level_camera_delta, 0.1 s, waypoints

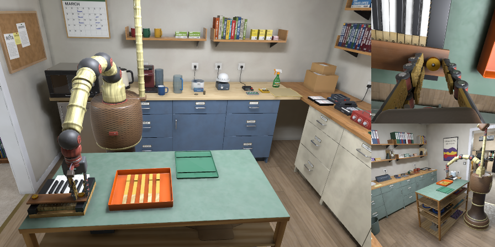R -461 762 861, 0 100 1, 96 0 27, 34. Base. Camera 853, 1 42 91, 100 -2 0

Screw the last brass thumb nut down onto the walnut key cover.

R500485500500498499500 B500500500
